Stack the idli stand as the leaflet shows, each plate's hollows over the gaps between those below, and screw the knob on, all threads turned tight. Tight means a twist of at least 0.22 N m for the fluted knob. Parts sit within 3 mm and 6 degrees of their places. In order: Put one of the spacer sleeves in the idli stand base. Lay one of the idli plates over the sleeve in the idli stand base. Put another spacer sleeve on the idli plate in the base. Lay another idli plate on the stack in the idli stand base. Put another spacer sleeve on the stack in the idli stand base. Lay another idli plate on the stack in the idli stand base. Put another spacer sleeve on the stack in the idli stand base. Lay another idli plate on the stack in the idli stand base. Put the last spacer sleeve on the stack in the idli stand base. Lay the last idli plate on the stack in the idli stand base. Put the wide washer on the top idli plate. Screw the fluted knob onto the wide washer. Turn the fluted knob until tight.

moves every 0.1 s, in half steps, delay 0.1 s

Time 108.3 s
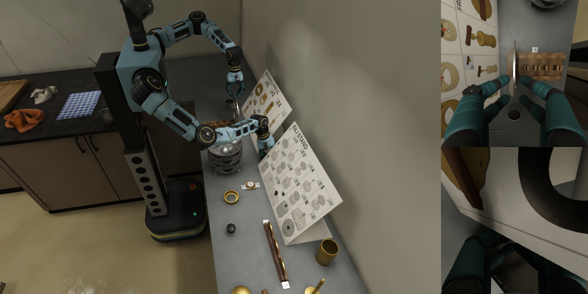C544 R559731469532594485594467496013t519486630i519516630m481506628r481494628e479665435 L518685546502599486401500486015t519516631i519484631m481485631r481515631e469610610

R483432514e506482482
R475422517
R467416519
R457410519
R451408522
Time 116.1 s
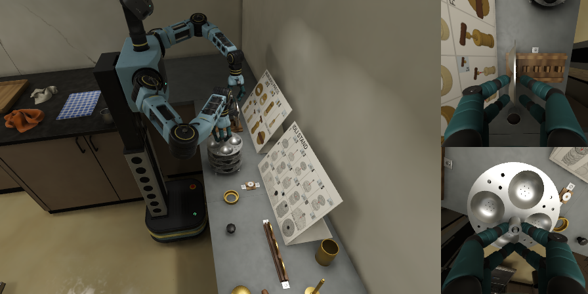C544 R497693464493599492554497416013t519486630i519516630m481506628r481494628e468636399 L518691545500599486401498486015t519516631i519484631m481485631r481515631e470612608

L496516501
hold
L498502501
hold
hold
R498500501t500506498i500488496m500495498r500504498 Lt500495500i500505500m500505500r500496500
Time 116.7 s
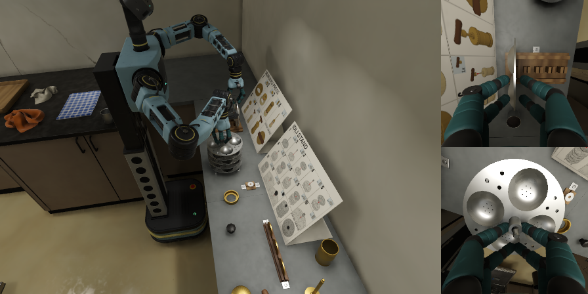C544 R497695464493599492554497416013t519486630i519516630m481506628r481494628e468637399 L518694545500599486401498486015t519516631i519484631m481485631r481515631e471614608

Rt500502499i500496499m500498499r500501499
Rt500499500i500501500m500501500r500499500 Lt500494500i500505500m500505500r500496500
Rt500497500i500503500m500503500r500497500 Lt500494500i500505500m500505500r500496500
Rt500495500i500505500m500505500r500495500 Lt500494500i500505500m500505500r500496500
Rt500492500i500509500m500512502r500489502 Lt500495500i500505500m500505500r500496500
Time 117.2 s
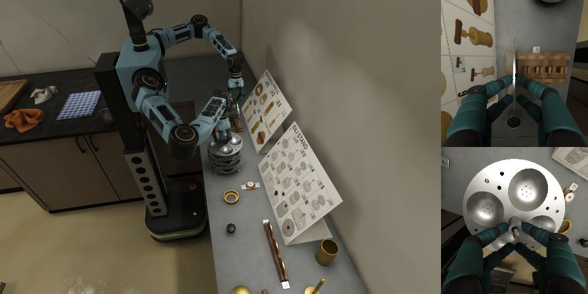C544 R497695464493599492554497416018t519484631i519518631m481508628r481491628e468637400 L518694545500599486401498486002t519508631i519490631m481491631r481511631e471614608

Ri500505500m500513502r500488502 Lt500500499i500500499m500501500r500496501
Rm500511502r500490502 Lt500500499i500500499r500495500
Rm500507502r500493502 Lt500488494i500516492m500517492r500486493
Lt500478488i500531482m500531480r500473482
Lt500472482i500539470m500540468r500464471
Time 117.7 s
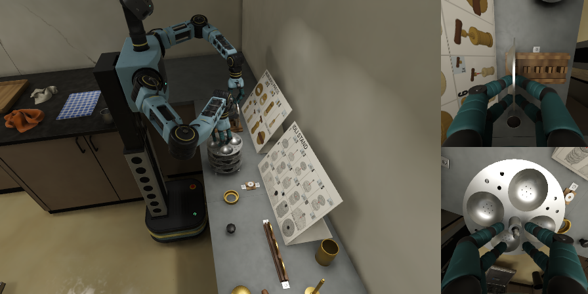C544 R497695464493599492554497416031t519476631i519524631m481522630r481478630e468637400 L518694545500599486401498486000t519506631i519492631m481493632r481507631e471614608

R497498500 Li500538471m500539469
R497494500m500501500 L497494502m500538470
R497478500 L497478502t500474483
R497456500 L498456501
R500432497 L499434496497496502500
R508416488500496500500 L500424490489492506500e494472502
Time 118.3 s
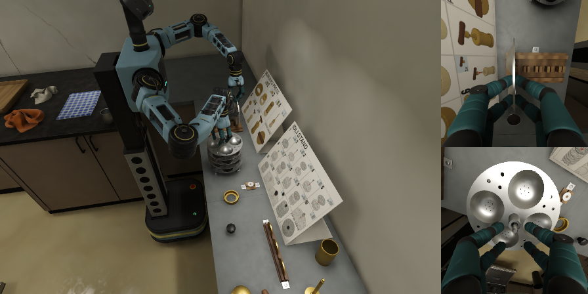C544 R497691464493599492554497416031t519476631i519524631m481523631r481477631e468636399 L518690545500599486401498486000t519505630i519493631m481494631r481506631e470613608

R533422461502490499500 L499428483482484512500e494484505
R555440431505482496500 L500442477473480517500e495496507
R574474407507476497500 L500456472468474518500e496510508
R578506396509472495500 L501462469467474519500e496520511
R577542400508472494500 L499466470465472520500e496520511
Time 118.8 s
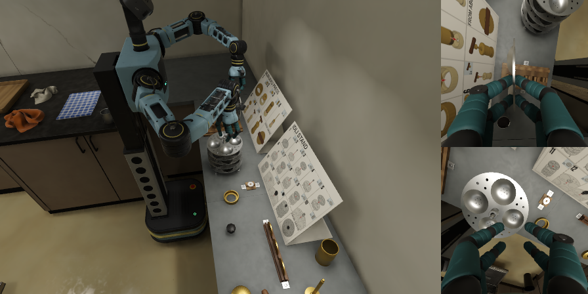C544 R507679452495600495562499422031t519476631i519524631m481524631r481477631e463629395 L519677540493595469405485474000t519505630i519493631m481494631r481506631e468610610

R569570407508474494500 L499466470465474520500e496522511
R559596420505476493500 L496470470465472520500
R549610430503478495500 L495470468466472522500
R542620441501482494500 L493472465466472522500
R539624446499484496500 L491472463467474523500
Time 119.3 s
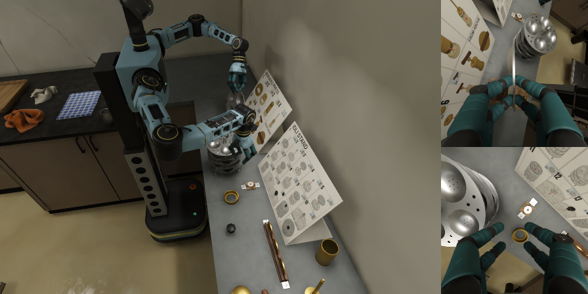C544 R521696434498600500576501434031t519476631i519524631m481524631r481477631e458629392 L518670533488583445415463462000t519505630i519493631m481494631r481506631e467614613

R532624457499486496500 L488472459467474523500
R525616464500488497500 L483474457469474525500
R514594479 L479476455467474526500
R505570491499496498500e518522516 L478476453468476528500
R499540498 L475478453468476528500
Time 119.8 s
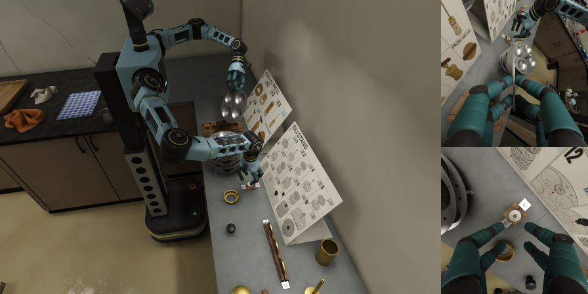C544 R527720425499600501581501441031t519476631i519524631m481524631r481477631e462637396 L516664523488566426433439458000t519505630i519493631m481494631r481506631e466619615

L473482450471476528500
L472488448471474528500
L470494447470474527500e493548503
L469502448468474528500t499475484m500538469r500465470e486556508
L467510449467472526500e484570505
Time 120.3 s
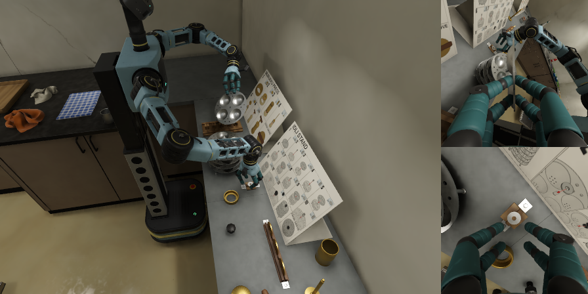C544 R527723425499600500581500442031t519476631i519524631m481524631r481477631e463638397 L511661511491546412455419462000t519505630i519493631m481494631r481506631e465625616

L466518451467472523500e481574502
L463526450469472522500
R497498502 L462532449469470522500e475582494
L460540447469470522500
L460542447468470521500
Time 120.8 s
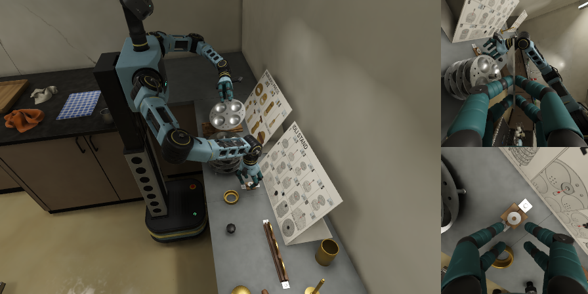C544 R527724425499600500581500442031t519476631i519524631m481524631r481477631e463638397 L505665499505524403478406475000t518505630i519493630m481494631r481506630e461640617

L459546448468470521500
L459546448469468519500
L460548450471470518500
L468550459476476514500
L476552473483484511500
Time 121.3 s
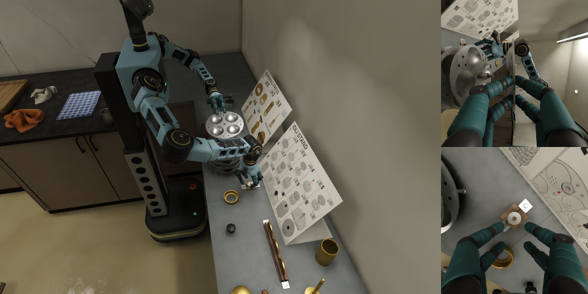C544 R527724425499600500581500442031t519476631i519524631m481524631r481477631e463638397 L497675488524505403496400494000t518505630i519493630m481494631r481506630e452661611

L484550487489490506500
L491544495
L496530501
hold
hold
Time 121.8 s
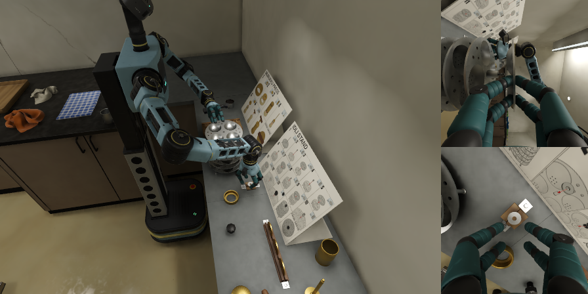C544 R527724425499600500581500442031t519476631i519524631m481524631r481477631e463638397 L495684485530500405500400500000t518505630i519493630m481494631r481506630e441675604

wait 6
Rt500498501i500502501m500502501r500497501
Rt500488503i500512503m500512503r500487503
Rt500474503i500527503m500527503r500472503
Rt500465500i500536500m500536500r500464500
Rt500473498i500532498m500532497r500468497 Lt500475485i500537472
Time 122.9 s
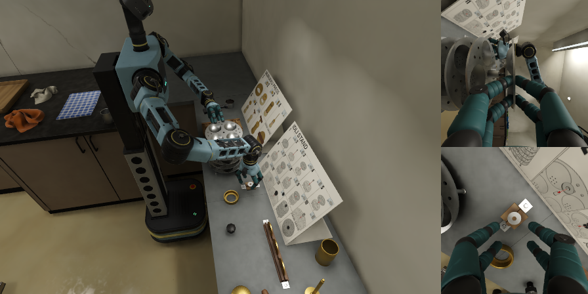C544 R527724425499600500581500442054t519464634i519534633m481534634r481466634e463638397 L495684485530500405500400500000t518505630i519493630m481494631r481506630e440675604

Rt500482497i500520497
hold
hold
Lm500537469r500466470
Rt500512500i500489500m500488500r500512500 Lt500476485i500536472r500465470
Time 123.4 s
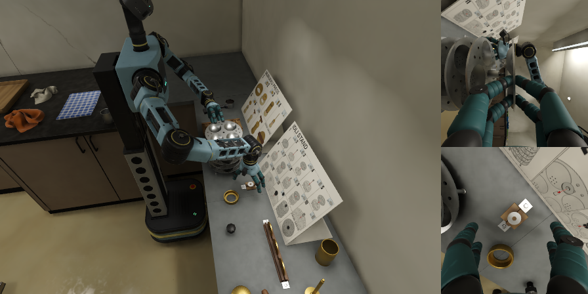C544 R527724425499600500581500442112t519434631i519565632m481565631r481434631e463638397 L495684485530500405500400500000t519505631i519493630m481494631r481506630e440675604

Rr500512500 L500500503
Rt500510500i500489500m500489500r500511500 L501504504
Rt500510499i500491499m500490499r500510499 L501508504
Rt500510499i500490499m500489498r500511499 L500512503
Rt500511495i500490497m500489494r500511495 L498512501
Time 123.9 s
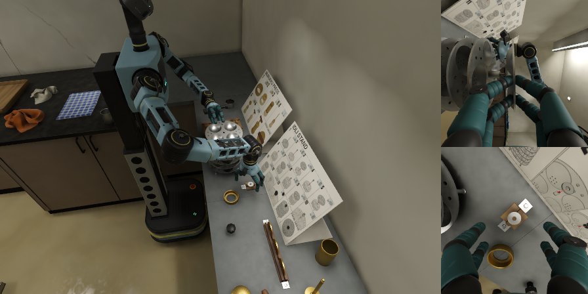C544 R527724425499600500581500442089t519448632i519553632m481552631r481448631e463638397 L496685486530500405500400500000t519505631i519493630m481494631r481506630e440676603

Rt500513487i500489490m500487487r500512488 L496512501
Rt500516483i500485484m500484483r500517483 L496512501
Rt500513485i500485483m500486485r500514484 L497514502
Rt500509490i500488487m500490489r500511488 L498514501
Rt500503496i500492491m500496495r500504495 L498512501
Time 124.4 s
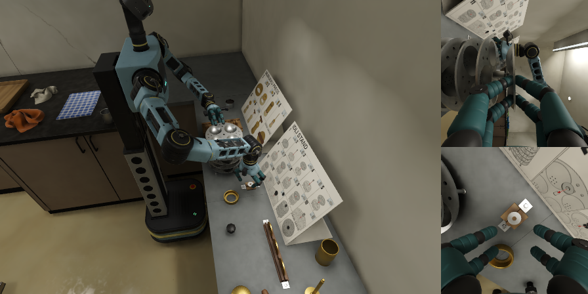C544 R527724425499600500581500442046t519470615i519533618m481531616r481469616e463638397 L496688486530500405500400500000t519505631i519493630m481494631r481506630e438677602

Rt500502498i500497497m500498498r500502498 L497510502
hold
Rt500504498i500496499m500494497r500506497
Rt500501499i500499499m500498499r500501499 L498500501
Rt500504498i500494496m500494497r500506497
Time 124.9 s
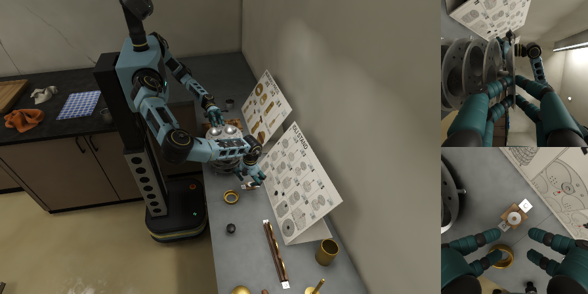C544 R527724425499600500581500442034t519475610i519525611m481525610r481475611e463638397 L496690486530500405500400500000t519505631i519493630m481494631r481506630e436679601

Rt500499501i500501500m500502501r500499500
R498504501m500502500 L496500501502500499500
R498516501i500503501m500503501 L494506499507496499500
R498532501500500497500t500499500 L493510501510494500500
R497544502r500499500 L494510502508496501500
R497546502
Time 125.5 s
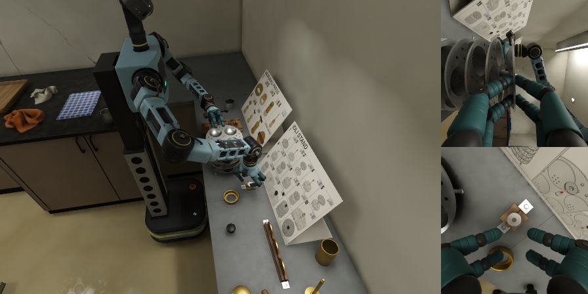C544 R527726425500600500581500442033t519475610i519525610m481524609r481476610e463640397 L496691485532503405500400497000t519505631i519493630m481494631r481506630e438678602

R497542502
R498534501
R498530501
R497522502
R497514502
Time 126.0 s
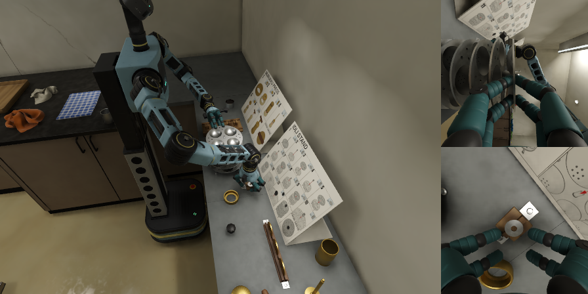C544 R528735425500600500581500442034t519475610i519525609m481525609r481475610e465643400 L495692485532505405501400495000t519505631i519493630m481494631r481506630e439677602

R497504502
hold
hold
Rt500504500i500495500m500495500r500505500 Lt500485492i500524486m500525484r500476484
Lt500497499i500504498m500505498r500495498
Rt500505500m500495500r500505500 Lt500502500i500498500m500498500r500502500
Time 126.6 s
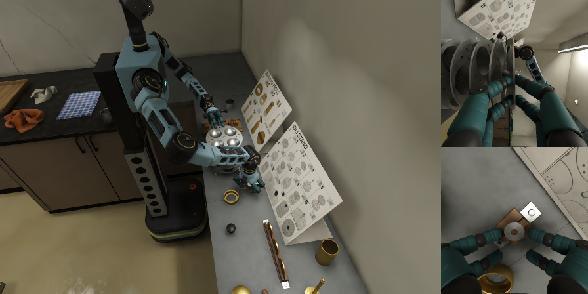C544 R527737425501600500581499442032t519476610i519524609m481524610r481476610e465644400 L495692485532505405501400495000t519506631i519493630m481494631r481506630e438677602

Rt500505500i500495500m500495500r500505500 Lt500504500i500496500m500496500r500503500
Rt500505500i500495500m500495500r500505500 Lt500508500i500493500m500493500r500507500
Rt500501500i500497500m500495500r500505500 Lt500509500i500492500m500492500r500508500
Ri500500499m500495500r500505500 Lt500505500i500496500m500494500r500505500
Rm500495499r500505499 Lm500497500
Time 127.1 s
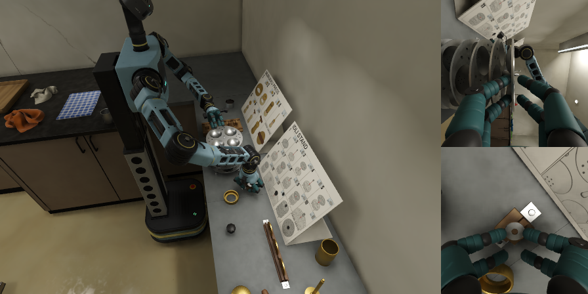C544 R527737425501600500581499442020t519482610i519518610m481516609r481484609e465644400 L495692486532505405501400495012t519514631i519486631m481487631r481513631e438677602

Rm500495500r500505500
Rm500495500r500505500
Rm500495500r500505500 Lr500500501
Rm500495500r500505500
Rm500495500r500505500
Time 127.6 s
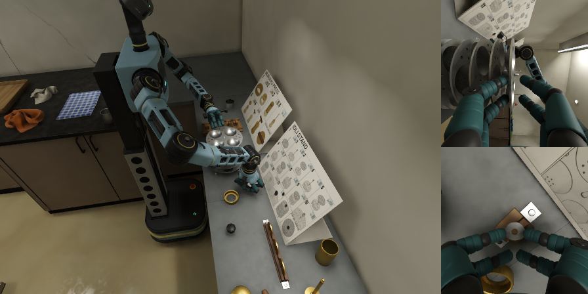C544 R527737425501600500581499442021t519482609i519519609m481509609r481491609e465644400 L495692485532505405501400495015t519516631i519484631m481484631r481515631e439677602

Rt500502499i500498499m500499499r500501499
Rt500504498i500496498m500498497r500502497
Rt500503498
R498494501t500503498i500496498m500497497r500503497 L495500507
R498482501i500496499m500497498r500503498 L492500522
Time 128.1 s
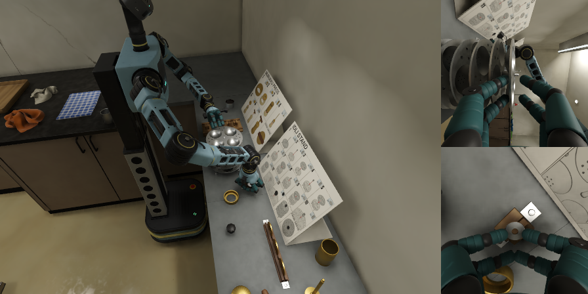C544 R527737425501600500581499442017t519484608i519517608m481506608r481493608e465644400 L495692486532505405501400495015t519516631i519484631m481484631r481515631e439677602

R498466501500498500500t500503499i500495498m500496498r500504498 L487500541
R498456501 L481500559
R497450502498496501500i500494497m500495497r500505497 L478498572
R498444504498494501500t500504498 L479494583502504499500
R498430504497486502500 L485490597
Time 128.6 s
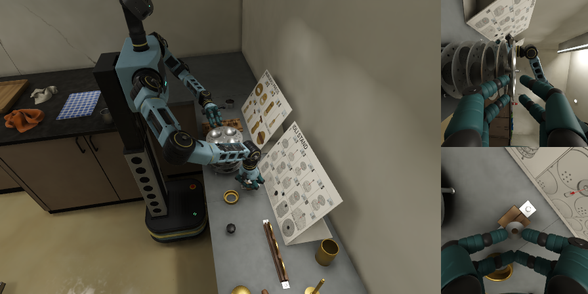C544 R527730425500600500582499443017t519484608i519517608m481506608r481494608e464642398 L492692496532506405501400494015t519515631i519484631m481484631r481515631e433675609

R501406504495478504500 L483490611500506497500
R502384509494468505500 L480496619499502498500
R498368514494462505500 L478502617
R490364526495458504500 L481506605497498500500e426476529
R477370544500456503500 L485508581497496500500e439488513
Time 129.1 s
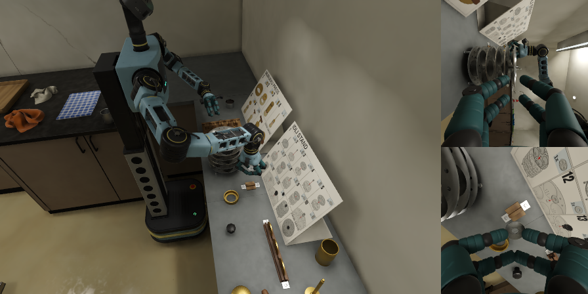C544 R528708427499600496592499460016t519485608i519517609m481506608r481494608e462635395 L489691519530506405500400493015t519515631i519484631m481484631r481515631e420668621

R466380563504456502500 L490508554
R452398581510458500500 L494506528
R443416592512460498500 L497502512
R433440599510458500500
R430462595508454501500e507492502
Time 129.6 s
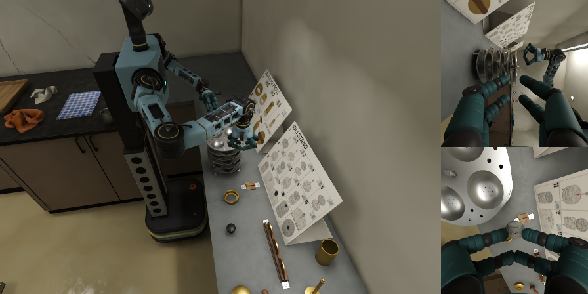C544 R519685442501600500600499491016t519485608i519517609m481506608r481494608e460629393 L487693528532505405500400494015t519515631i519484631m481484631r481515631e411666623

R427486589504452502500
R432504578500454503500i500493496r500505497
R437518566497458502500
R450528550496466501500
R468536531498478501500
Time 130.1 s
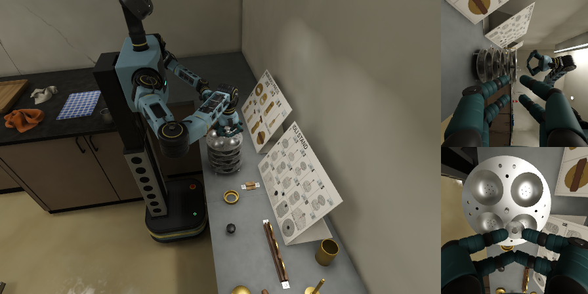C544 R506683459501600501597499523016t519485608i519517608m481506608r481494608e463629395 L487693529532505405500400495015t519515631i519484631m481484631r481515631e411666623

R484534515
R494522505
hold
R497502500500500500500
hold
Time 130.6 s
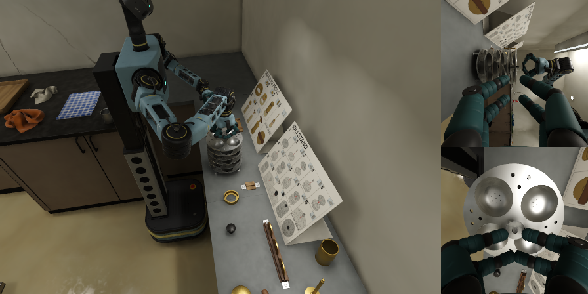C544 R503689462500600500595500530016t519485608i519517608m481506608r481494608e464632396 L487693528532505405500400495015t519515631i519484631m481484631r481515631e411666623

hold
hold
hold
L499500498
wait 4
R496500501
R496502501
R496506501
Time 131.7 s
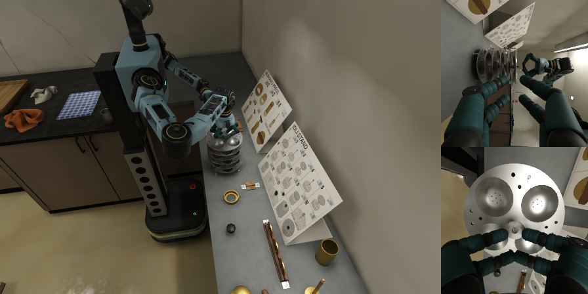C544 R503689462500600500595500530016t519485608i519517608m481506608r481494608e464632396 L487693528532505405500400495015t519515631i519484631m481484631r481515631e411666623

R497510500
R497512500
R497514500
R497514500
R497514500
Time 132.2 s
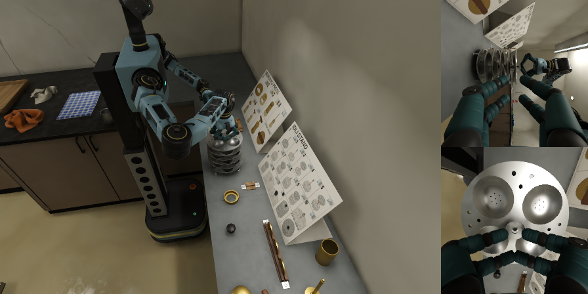C544 R502691462500600500595500530016t519485608i519517608m481506608r481494608e464632396 L487693528532505405500400495015t519515631i519484631m481484631r481515631e411666623

R497512500
R498512501
R498512501t500502499i500496498m500494496r500506496
R498512501t500499503i500503504m500500501r500500501
Rt500502503i500499504m500498501r500502501
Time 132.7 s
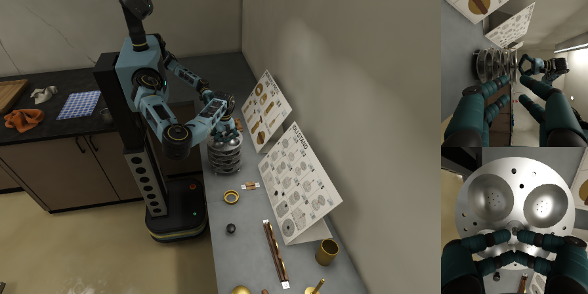C544 R502694462500600500595500530006t519488606i519510605m481506608r481494608e464633396 L487693528532505405500400495015t519515631i519484631m481484631r481515631e411666623

Rt500503502i500503504
Rt500505501
Rt500499500i500501500m500504499r500496499
Rt500486500i500513500m500518499r500482499
Rt500483499m500518499r500482499
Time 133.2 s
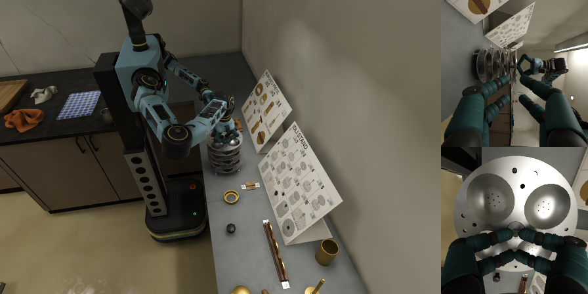C544 R502695462500600500595500530007t519490609i519513609m481508610r481492610e464634396 L487693528532505405500400495015t519515631i519484631m481484631r481515631e411666623

Rt500481499i500512501
Rt500492500i500505500
Rt500499501
R497498500t500499501m500501500
R497484500
R497468500
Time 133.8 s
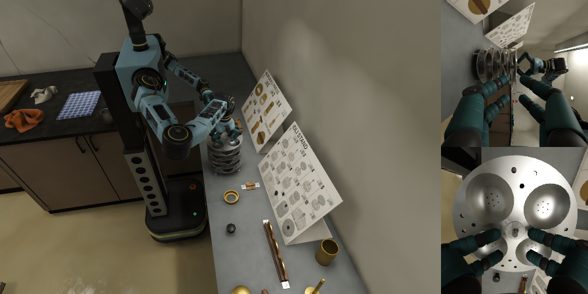C544 R502695462500600500595500530034t519475609i519525609m481525609r481475609e464634396 L487693528532505405500400495015t519515631i519484631m481484631r481515631e411666623

R501450494
R506440485
R520444461498500501500
R535456431497500502500
R548470406
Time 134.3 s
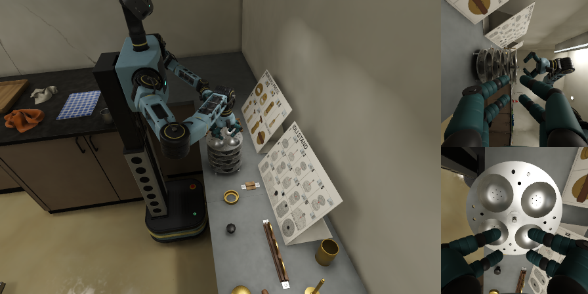C544 R504685460500600500595500530034t519475609i519525609m481525609r481475609e463631395 L487693528532505405500400495015t519515631i519484631m481484631r481515631e411666623

R553478394
R554486388498500501500
R553494386
R550504383500500500500
R544510383
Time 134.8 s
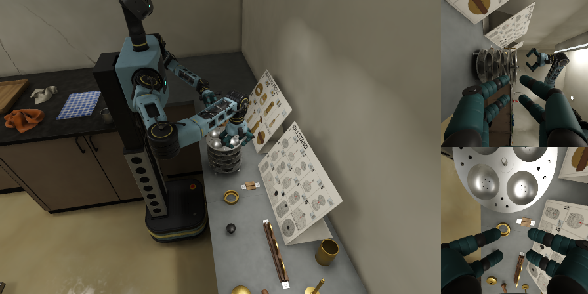C544 R515681438498600499595502530034t519475609i519525609m481525609r481475609e456626391 L487693528532505405500400495015t519515631i519484631m481484631r481515631e411666623

R538516388500500497500
R532518395499500496500
R524516414
R517512438
R508508465
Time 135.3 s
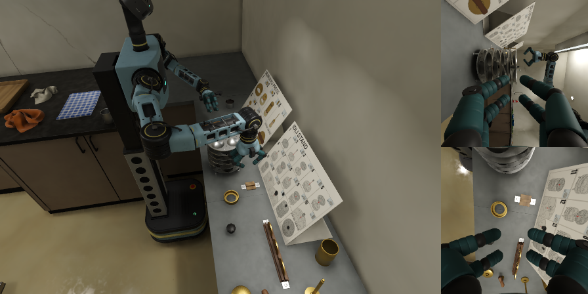C544 R524684414499600501595501530034t519475609i519525609m481525609r481475609e452625389 L488693528532505405500400494015t519515631i519484631m481484631r481515631e411666623

R503502485
hold
hold
hold
hold
Rt500497505i500503505m500504505r500496505
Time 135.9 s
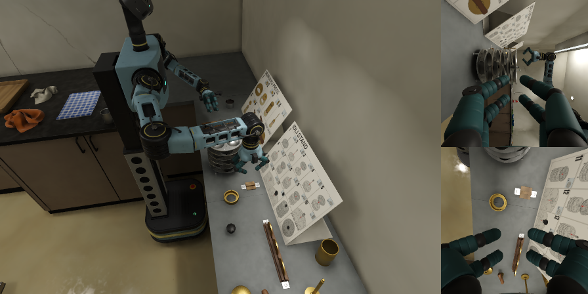C544 R525685409500600500595500530034t519475609i519525609m481525609r481475609e451625389 L487693528532505405500400495015t519515631i519484631m481484631r481515631e411666623

Rt500486515i500515515m500515515r500485515
Rt500473520i500529521m500530521r500470521
Rt500465516i500534517m500534517r500466517
Rt500476507i500528508m500528508r500472508
hold
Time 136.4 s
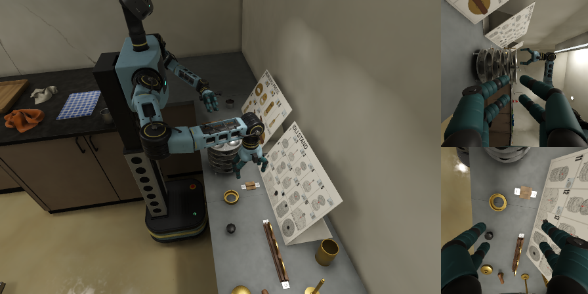C544 R525685409500600500595500530097t519442632i519555631m481556631r481444631e451625389 L488693528532505405500400495015t519515631i519484631m481484631r481515631e411666623

Rt500496499
hold
Rt500501500i500496500m500497500r500503500
R491506489502496499500t500512500i500488500m500488500r500512500
R483518473502488499500i500488500
R469536445503478500500t500511500i500489500m500489500r500511500
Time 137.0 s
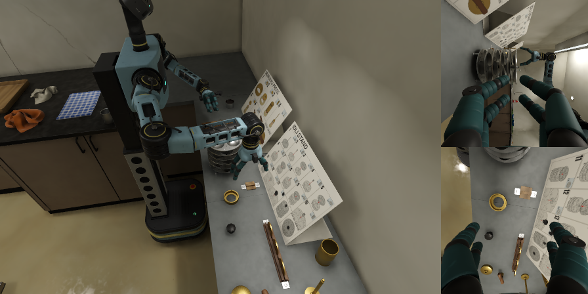C544 R525685409500600500595500531106t519439632i519562631m481562632r481438632e451624389 L488693528532505405500400495015t519515631i519484631m481484631r481515631e411666623

R459550423503470500500t500511500i500489500m500490500r500510500
R449562408503464500500t500511500i500489500m500489500r500511500
R441570401502462499500t500511500i500489500m500489500r500510500
R439576401499458498500t500511500i500489500m500490500r500510500
R440578402496458498500t500511500i500489500m500489500r500511500
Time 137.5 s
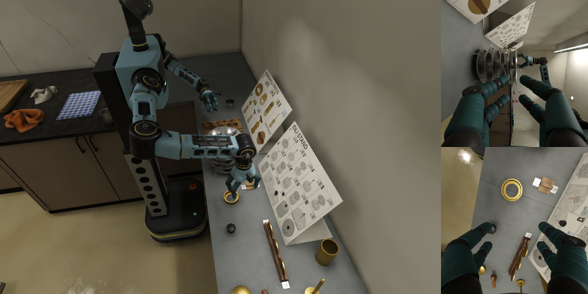C544 R517696393499600503586499550071t519458631i519545631m481546632r481454632e443621387 L487693528532505405500400494015t519515631i519484631m481484631r481515631e411666623

R446580410496460498500t500512500i500489500m500489500r500511500
R454580419496464498500t500512500i500488500m500489500r500511500
R468572444497476500500t500506499i500488499m500488499r500512499
R481558469497486500500t500505499i500494499m500494499r500506499
R491538492t500502500i500495500m500494500r500506500
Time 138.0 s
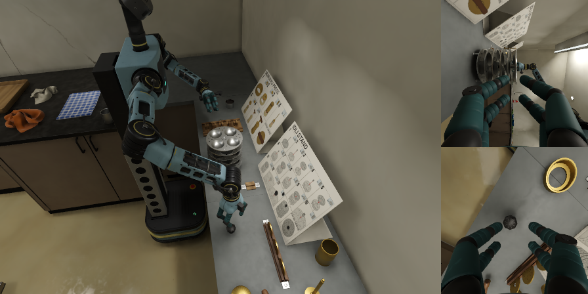C544 R506714375500600501569499572038t519474631i519528631m481530632r481470632e441621386 L487693528532505405500400494015t519515631i519484631m481484631r481515631e411666623

Rt500501500i500498500m500498500r500502500
R498504504t500505499i500492498m500492498r500508498
Rt500501500i500499500m500498500r500502500
Rt500499500r500501500
R498498501
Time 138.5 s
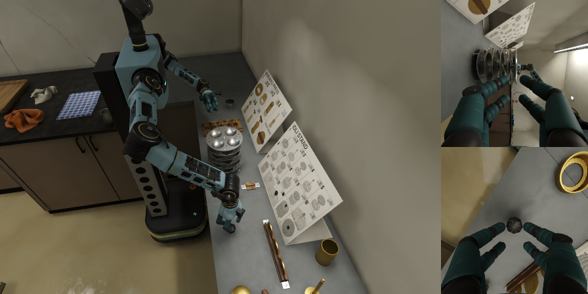C544 R505719373500600500568500574027t519478631i519522630m481523630r481477630e442622387 L487693528532505405500400495015t519515631i519484631m481484631r481515631e411666623

hold
R498504501
R498520501
R498536501
R498548501
R498550501
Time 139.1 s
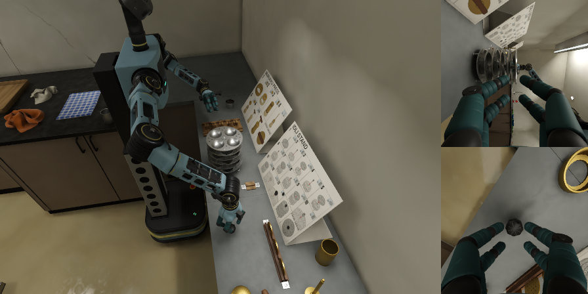C544 R505723373500600500568500574031t519476631i519523631m481524631r481477631e443624387 L487693528532505405500400494015t519515631i519484631m481484631r481515631e411666623

R498546501
R498534501
R498520501499500498500
hold
hold
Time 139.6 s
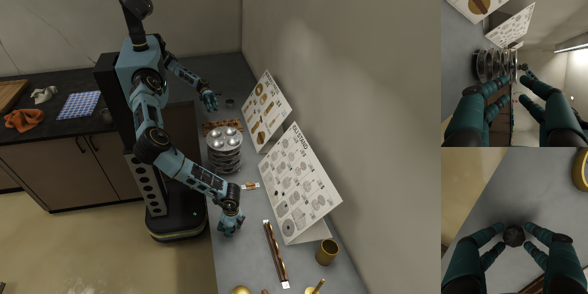C544 R506731373500600500568500574031t519476631i519523631m481524631r481477631e447629388 L488693528532505405500400494015t519515631i519484631m481484631r481515631e411666623

R497498502
hold
Rt500509500i500491500m500490500r500509500
Rt500511500i500488500m500488500r500511500
Rt500509500i500492500m500492500r500508500
Rt500504499i500493498m500493498r500507498
Rt500508496i500485493m500485493r500514494
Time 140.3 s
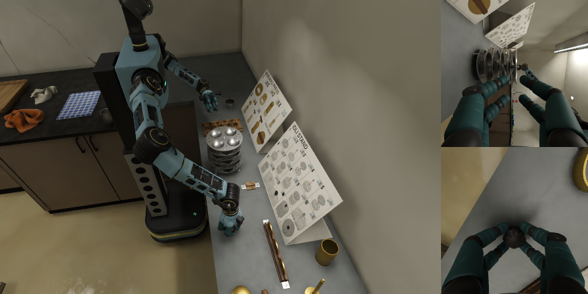C544 R505731373500600500568500574015t519484631i519516632m481516632r481484631e447629388 L488693528532505405500400495015t519515631i519484631m481484631r481515631e411666623

Rt500513493i500477488m500477488r500523489
R498490501t500513494
R498474501i500480490m500481491r500519491
R498452507500498500500m500483492
R495434519500494500500
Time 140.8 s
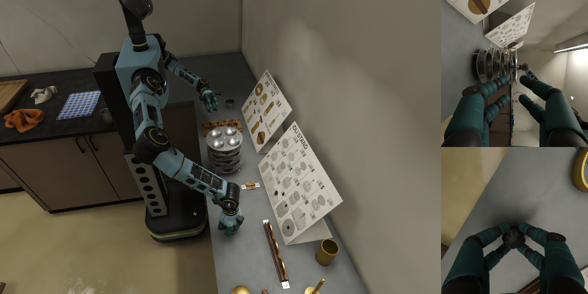C544 R506730373500600500568500574011t520486629i519513630m481511629r481487630e447628388 L488693528532505405500400494015t519515631i519484631m481484631r481515631e411666623

R495424542498484501500
R494418569500472503500
R491418592498464504500e465468492
R490416603499460506500e468476495
R491416607499458506500
